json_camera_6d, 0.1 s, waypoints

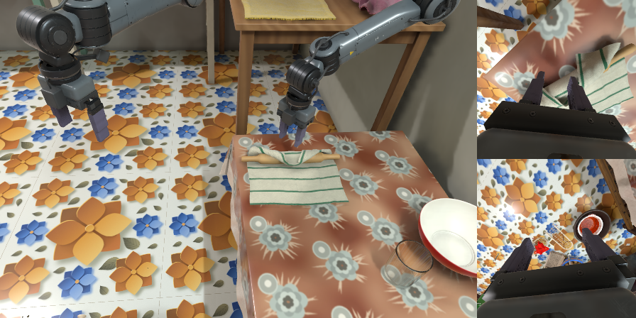R -334 -70 697, -4 71 70, 91 33 -27, 94. L 157 -65 976, -4 71 70, 74 49 -45, 45. Base. Camera 698, 4 -71 -70
{"right": {"position": [-0.334, -0.070, 0.697], "rotation": [0.423, -0.626, 0.656, 0.905, 0.325, -0.273], "gripper": 0.094}, "left": {"position": [0.157, -0.065, 0.976], "rotation": [0.666, -0.505, 0.550, 0.745, 0.493, -0.450], "gripper": 0.045}, "base": [0.000, 0.000, 0.000]}

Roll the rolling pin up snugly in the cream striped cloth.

{"right": {"position": [-0.334, -0.070, 0.697], "rotation": [0.423, -0.625, 0.656, 0.905, 0.325, -0.273], "gripper": 0.094}, "left": {"position": [0.157, -0.065, 0.976], "rotation": [0.672, -0.502, 0.544, 0.740, 0.496, -0.455], "gripper": 0.045}, "base": [0.000, 0.000, 0.000]}
